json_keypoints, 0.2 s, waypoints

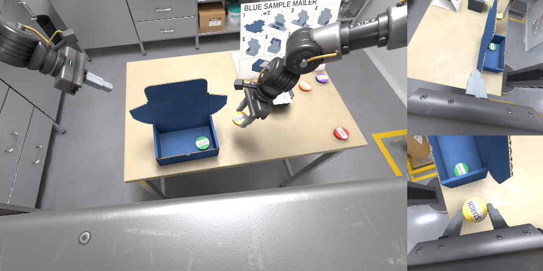R 473 -178 981, 0 34 -94, 100 3 1, 54. L 529 234 1121, 5 -61 -79, -100 -8 -1, 0. Base. Head -6 63. Camera 112 -9 1578, 45 -4 -89, -10 -100 0
{"right": {"points": [473.3, -219.1, 1094.3, 436.7, -179.3, 981.0, 510.3, -177.2, 981.9]}, "left": {"points": [522.7, 308.0, 1215.1, 518.8, 233.5, 1120.6, 538.8, 235.0, 1120.7]}, "base": [0.0, 0.0, 0.000], "head": [-0.098, 1.101]}

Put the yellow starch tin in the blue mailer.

{"right": {"points": [454.7, -157.1, 1096.9, 418.8, -119.1, 984.1, 484.2, -113.4, 984.3]}, "left": {"points": [523.5, 309.9, 1213.5, 519.5, 235.2, 1119.2, 539.5, 236.7, 1119.2]}}
